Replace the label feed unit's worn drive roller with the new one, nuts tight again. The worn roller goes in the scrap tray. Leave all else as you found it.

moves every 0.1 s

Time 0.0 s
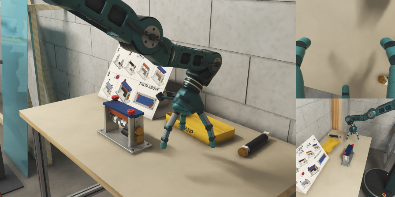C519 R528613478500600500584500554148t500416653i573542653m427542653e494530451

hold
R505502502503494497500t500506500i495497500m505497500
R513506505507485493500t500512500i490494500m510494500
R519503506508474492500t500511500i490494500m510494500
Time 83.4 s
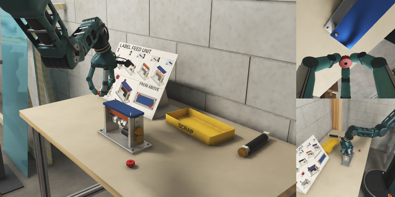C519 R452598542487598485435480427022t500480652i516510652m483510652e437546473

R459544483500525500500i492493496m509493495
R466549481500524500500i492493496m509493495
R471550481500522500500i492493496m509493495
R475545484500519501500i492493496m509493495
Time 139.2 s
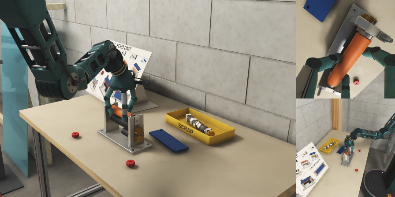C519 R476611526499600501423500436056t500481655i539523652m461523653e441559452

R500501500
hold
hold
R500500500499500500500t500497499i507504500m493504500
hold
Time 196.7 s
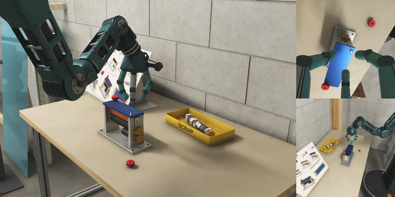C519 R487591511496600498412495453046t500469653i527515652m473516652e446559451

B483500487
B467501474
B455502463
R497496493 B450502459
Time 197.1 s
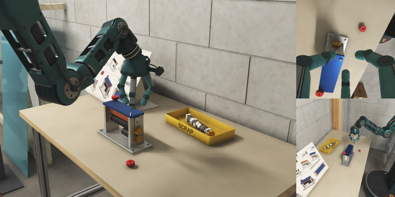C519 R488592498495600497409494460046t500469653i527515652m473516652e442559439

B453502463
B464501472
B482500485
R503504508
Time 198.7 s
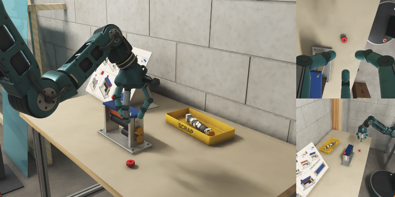C519 R485595478495600498406495467046t500469653i527515652m473516652e435560424

R500540501
R500547500
R499549499
R499546498
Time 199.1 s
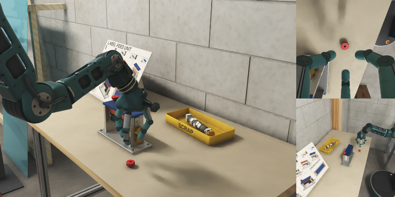C519 R485614479495600498406494467046t500469653i527515652m473516652e433562421

R499540499
R499532500
R500525500
R500520500
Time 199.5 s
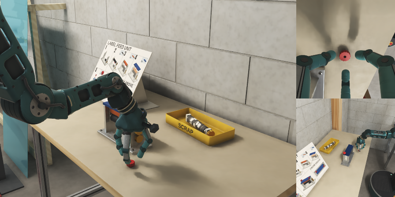C519 R485629478495600498406495467046t500469653i527515652m473516652e433562421

R500516500
R500509500
R500503500
hold
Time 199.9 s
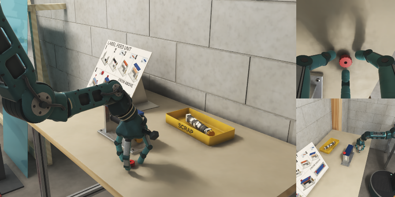C519 R485633478495600498406495467046t500469653i527515652m473516652e433561421

hold
Rt500506500i495497500m505497500
Rt500511500i491495500m510494500
Rt500512500i490494500m510494500
Rt500503499i496498499m504498499
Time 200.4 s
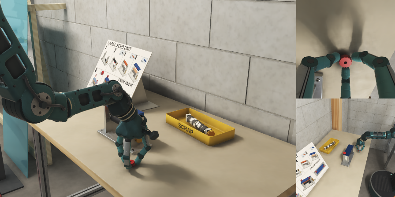C519 R485633478495600498406495467026t500479653i519511653m482511653e433561421

Rt500506498i492495497m508495497
Rt500501500i499500500m501500500
Rt500504499i496498499m504498499
Rt500506498i492495497m508495497
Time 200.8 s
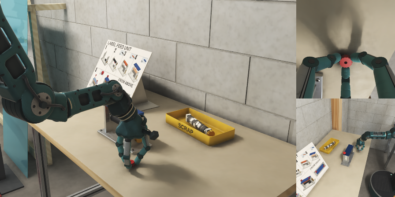C519 R485633478495600498406495467023t500480652i517510652m483510652e433561421

Rt500509496i489494494m511493494
hold
Ri490494495m510494495
hold
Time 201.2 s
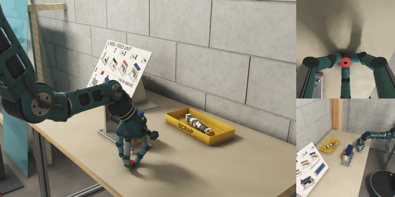C519 R485633478495600498406495467021t500481652i516510651m484509652e433561421

hold
R500491501
R500480502500499500500
R500470507500496500500
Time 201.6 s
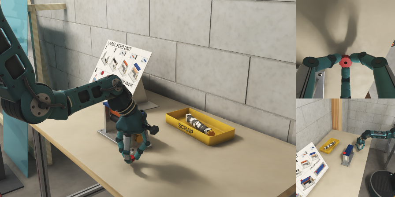C519 R485628479495600498406495466021t500481652i517510651m484509652e433562421

R500465512500493500500
R501457518500490499500
R501452522500488499500
R500449527501486500500
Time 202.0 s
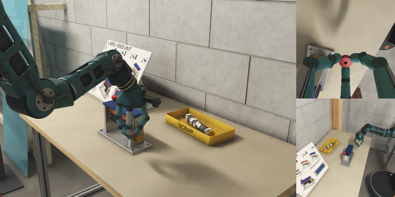C519 R485612486497600498411497454021t500481652i517510651m484509652e434560424

R499451529501485500500
R499460532500484500500
R499472535500483500500
R499486534501485500500
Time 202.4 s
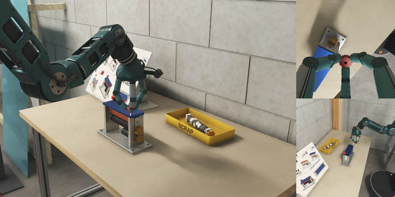C519 R485594501498600498426497433021t500481652i517510651m484509652e439554435

R500497528501489500500
R500502515501494500500
R500500505
hold
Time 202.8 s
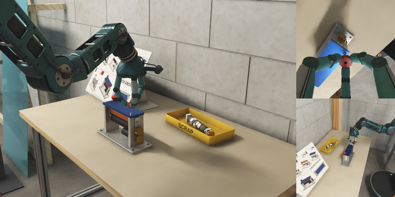C519 R485594507498600499432498427021t500481652i517510651m484509652e441551439

hold
R499505501
R499509502501500499500
R499510502
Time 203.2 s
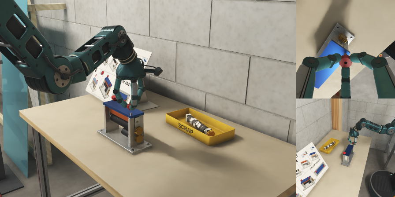C519 R484596507499600500432499427021t500481652i517510651m484509652e440551439

R499508500
R500506500
R500504500
R501503500
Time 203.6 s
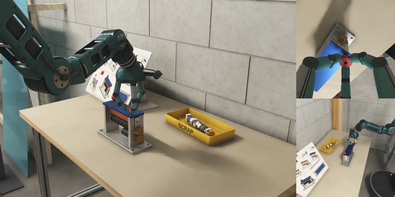C519 R484599507499600500432499427021t500481652i517510651m484509652e440551438

R500504500
R500504500
R500503500
hold
